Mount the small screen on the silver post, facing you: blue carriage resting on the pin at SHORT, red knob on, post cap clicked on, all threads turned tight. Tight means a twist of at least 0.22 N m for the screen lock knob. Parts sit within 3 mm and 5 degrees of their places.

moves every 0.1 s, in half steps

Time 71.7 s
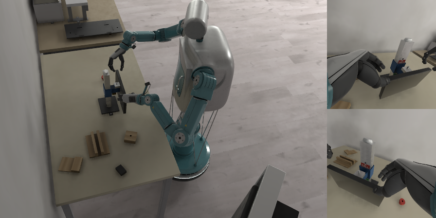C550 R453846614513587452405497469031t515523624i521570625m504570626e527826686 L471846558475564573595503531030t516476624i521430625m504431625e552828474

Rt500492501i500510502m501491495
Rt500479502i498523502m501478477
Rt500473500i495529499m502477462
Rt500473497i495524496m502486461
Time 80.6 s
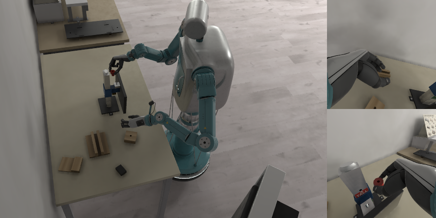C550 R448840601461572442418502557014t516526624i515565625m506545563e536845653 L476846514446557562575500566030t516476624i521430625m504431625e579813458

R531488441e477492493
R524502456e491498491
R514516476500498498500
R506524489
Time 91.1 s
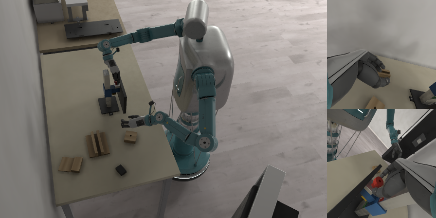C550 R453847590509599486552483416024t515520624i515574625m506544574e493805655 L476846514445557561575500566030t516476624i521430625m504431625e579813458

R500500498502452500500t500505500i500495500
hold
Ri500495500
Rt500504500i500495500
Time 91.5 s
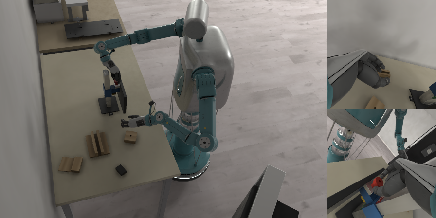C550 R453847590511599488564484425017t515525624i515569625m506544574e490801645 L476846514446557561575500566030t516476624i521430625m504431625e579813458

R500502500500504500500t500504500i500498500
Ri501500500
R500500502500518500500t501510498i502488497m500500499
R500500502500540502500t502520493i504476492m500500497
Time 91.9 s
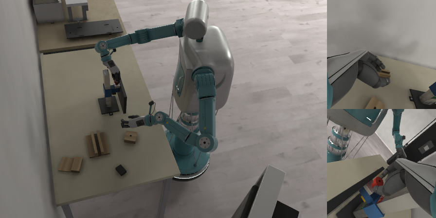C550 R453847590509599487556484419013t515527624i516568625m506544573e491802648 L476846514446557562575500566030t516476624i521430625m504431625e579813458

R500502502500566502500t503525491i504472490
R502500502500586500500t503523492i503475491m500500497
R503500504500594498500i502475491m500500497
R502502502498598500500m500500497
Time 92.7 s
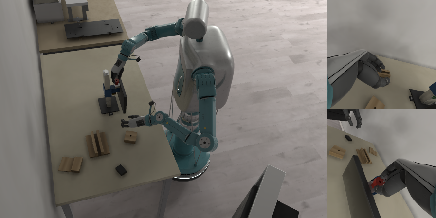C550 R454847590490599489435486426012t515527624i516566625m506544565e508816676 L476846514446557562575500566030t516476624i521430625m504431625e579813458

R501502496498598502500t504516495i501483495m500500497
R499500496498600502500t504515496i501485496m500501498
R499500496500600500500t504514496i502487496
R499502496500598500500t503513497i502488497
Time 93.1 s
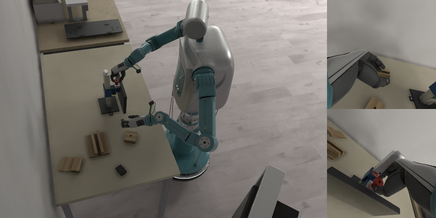C550 R454847590485599498402485488014t516526624i515565625m507545563e510826662 L476846514446557561575500566030t516476624i521430625m504431625e579813458

R499500496500590502500i502489497
R499500496502576502500t503515496i502489497
R499500496502552500500t502508499i501494499
R500500498502526500500t501500500i499500500
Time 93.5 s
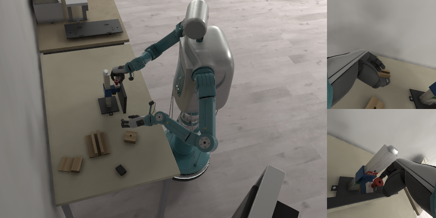C550 R454847590485599505407484534015t515525624i515566625m506545563e509829643 L476846514445557561575500566030t516476624i521430625m504431625e579813458

Rt501499500i500501500
Rt501499500i500501500
Rt501498500i500502500
Rt501497500i500503500
Rt500495500i500506500m500499504
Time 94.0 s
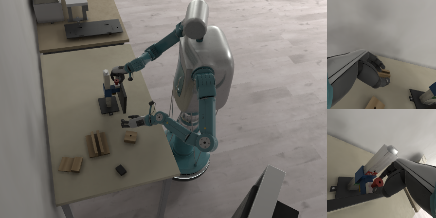C550 R454847589485599506408484535019t516523625i515569625m506545563e509829642 L476846514446557562575500566030t516476624i521430625m504431625e579813458

Rt500497500m500498507
Rm500498507
Rm500500506
R500500500500488500500m500501504e497496519
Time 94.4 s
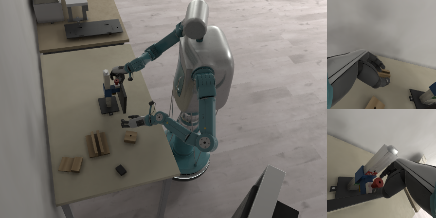C550 R454847589485599506408484535023t515520625i515573625m506543571e509829642 L476846514446557562575500566030t516476624i521430625m504431625e579813458

R500502500500464500500m500501503
R498502502500436500500
R499500504500416498500
R501500504500406498500m500500501e505472609
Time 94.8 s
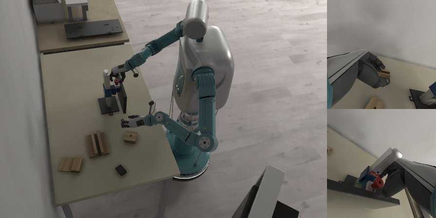C550 R453847590485599500401485494024t515520625i515574625m506544574e509828656 L476846514446557562575500566030t516476624i521430625m504431625e579813458

R500500502498402500500
R500500502498400500500
R498500502498400498500
R496498503498404498500
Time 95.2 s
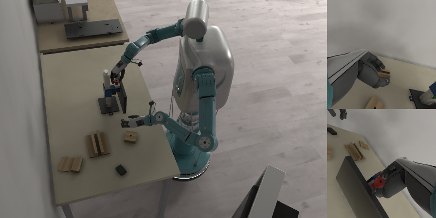C550 R454848590489599490431486429024t515520625i515574625m507543574e509818675 L476846514446557562575500566030t516476624i521430625m504431625e579813458

R494496503498408498500
R494498503498410498500
R494498501498408500500
R498498498498406500500
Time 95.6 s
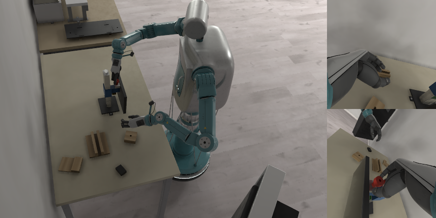C550 R453847590499599485490485402024t515520625i515574625m507543574e502810673 L476846514445557561575500566030t516476624i521430625m504431625e579813458

R497498496498404500500
R497498496500406500500
R499498496500418500500
R500500498500440500500t500505500i500496500
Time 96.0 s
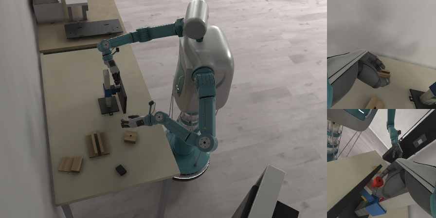C550 R453847589509599486554484417024t515520625i515574625m507543574e492803652 L476846514445557561575500566030t516476624i521430625m504431625e579813458

R500500500502470500500t500506500i500495500
Ri500495500
R500502502502502502500t500505500i500495500
Rt500502499i500497499
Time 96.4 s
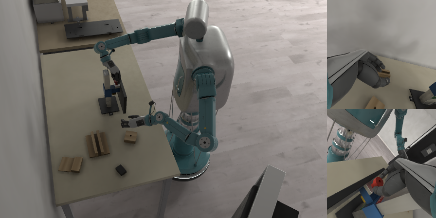C550 R453847590510599488564484425016t515525625i515569626m507543574e490800646 L476846514446557562575500566030t516476624i521430625m504431625e579813458

R500502500500504500500t501514496i502485496m500500498
R500500500500510500500t502525491i504474491m500500497
R500500502500530500500t503530489i505470488m500500497
R500500502500556500500m500500497
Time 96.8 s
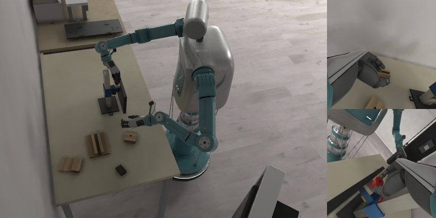C550 R453847590509599488555485418012t515527624i515567625m507544572e492802651 L476846514446557562575500566030t516476624i521430625m504431625e579813458

R500500502500578500500t502525492i504475491m500500497
R500500502498590500500t503526491i505474490m500500497
R500500502498594500500t503524491i505476491m500500497e547522596
R502502500500594500500t503522493i503479493m500500497e543516572
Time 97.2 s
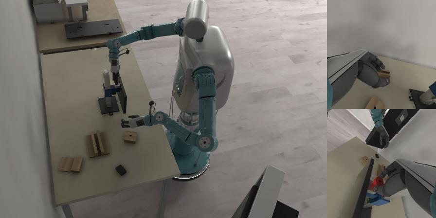C550 R453847590500599485497485401012t514527624i518566625m507544568e501810671 L476846514446557562575500566030t516476624i521430625m504431625e579813458

R504502499500592500500t504520493i500480493m500500497e543532542
R504502497498592500500t506522493i500479493m500500497
R502502498498596500500t506522493i502480493m500500497
R502500498498598500500t506521494i503481494m500501498
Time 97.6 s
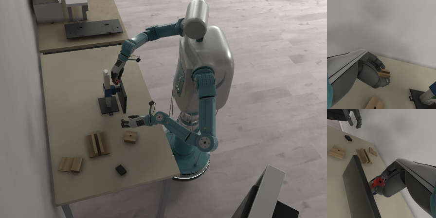C550 R454847590490599489435485426013t514527624i516566625m507544564e508817676 L476846514446557562575500566030t516476624i521430625m504431625e579813458

R499500496498598500500
R499500496500598500500
R499500496502598500500i501482494
R499500496502596500500
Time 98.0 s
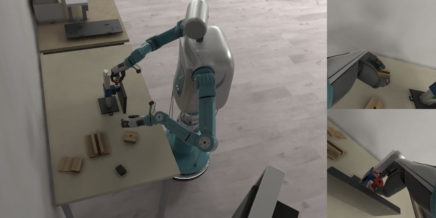C550 R454847590485599497402485488014t514526624i517565625m507545563e510827659 L476846514446557561575500566030t516476624i521430625m504431625e579813458

R499500496502584500500e489508403
R499500496502566502500t504516496i501488497
R500500498502538502500t501505499i501496499
R498500498502516500500t500499500i501500500
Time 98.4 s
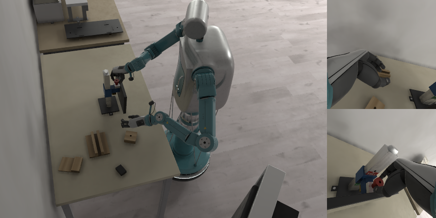C550 R454847589485599505407484534015t514525624i515566625m507545563e508828644 L476846514445557561575500566030t516476624i521430625m504431625e579813458

Rt500499500i501501500
Rt500499500i500502500
Rt501499500i500503500
Rt501496500i500505500m500500502
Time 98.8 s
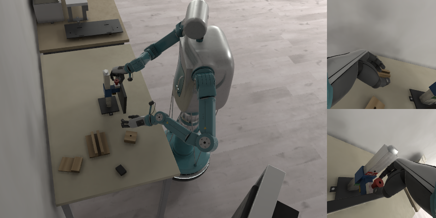C550 R454847589485599506408484536019t514522624i516569625m507545563e508828642 L476846514446557562575500566030t516476624i521430625m504431625e579813458

Rt502496500m500499506
Rt501497500i499503500m500498507
R502500500500496500500t501499500i499502500m500499507
R502500502500474500500m500500505
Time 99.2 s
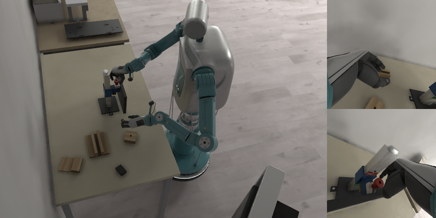C550 R454847589485599505407484533024t515519624i515573625m507543571e508828643 L476846514446557562575500566030t516476624i521430625m504431625e579813458

R500502502500450500500t500501500e500496565
R499502504500426500500m499501502
R499500504500410500500
R501500504500402498500m500500501
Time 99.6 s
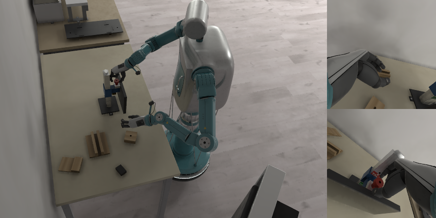C550 R454847590485599497404484477023t515520624i515573625m506544574e509826660 L476846514446557562575500566030t516476624i521430625m504431625e579813458

R500500502500400498500
R500500502500400498500
R498498502498402498500
R496498503498406498500
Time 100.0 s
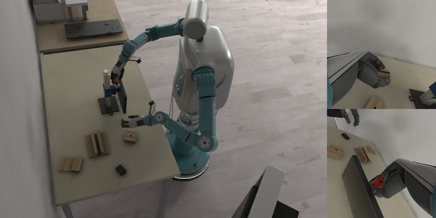C550 R454848590492599489444486418023t515520624i515573625m506543574e508816676 L476846514446557562575500566030t516476624i521430625m504431625e579813458

R492498503498410500500
R492498501498410500500
R494498499498408498500
R498498498498404498500
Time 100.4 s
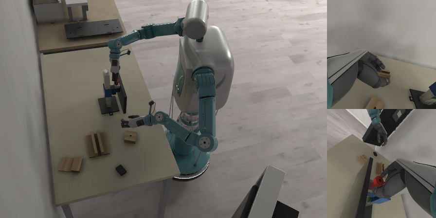C550 R453848590502599485507485401023t515520624i515573625m506543574e500809671 L476846514445557561575500566030t516476624i521430625m504431625e579813458

R500498498498402500500
R499498496498412500500
R499498496500428500500t500501500
R500500500502456502500t500505500i500496500
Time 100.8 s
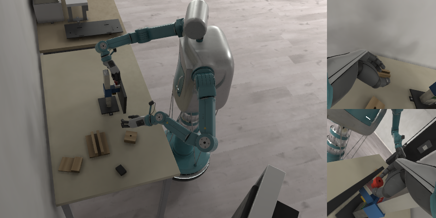C550 R453847589510599487561483423023t515520624i515573625m506543574e491802649 L476846514445557561575500566030t516476624i521430625m504431625e579813458

R500500502502482502500
R498502502502498500500t500505500
Rt500504500i500496500
R500500500500504500500t500504500i500501500
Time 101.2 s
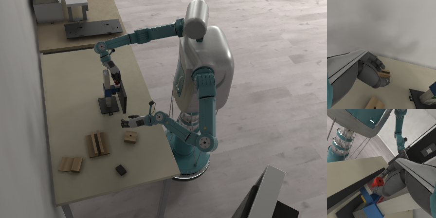C550 R453847590511599488564484424016t515525625i515570625m506543574e490800646 L476846514446557562575500566030t516476624i521430625m504431625e579813458

R500500500t501508498i501492498m500500499
R500502500500520500500t502520493i503480494m500500497
R500500500500544500500t503531488i504469489
R502500502500568500500m500500497e531534598
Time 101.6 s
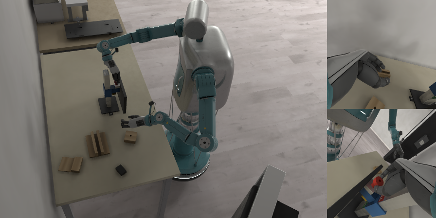C550 R453847590507599486545485412012t515528624i515567624m507543571e492804653 L476846514446557562575500566030t516476624i521430625m504431625e579813458

R502500502500586500500t503523492i504478493m500500497
R502500502500594500500t503526491i504476492m500500497
R502500502500594500500t504528490i505474491m500500497
R504502499498590500500i505473490m500500497e545526556
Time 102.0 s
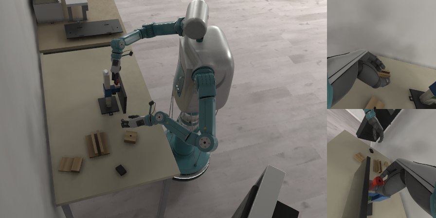C550 R453847590497599486479486403012t515528624i516567625m507544568e502809674 L476846514446557562575500566030t516476624i521430625m504431625e579813458

R504502499498588500500t503527490i504475491m500500497e541536528
R506502497498590498500t504525491i501477492m500500497
R503502495500594500500t506524492m500500497
R501500496500598500500t506523492i503478493m500501498
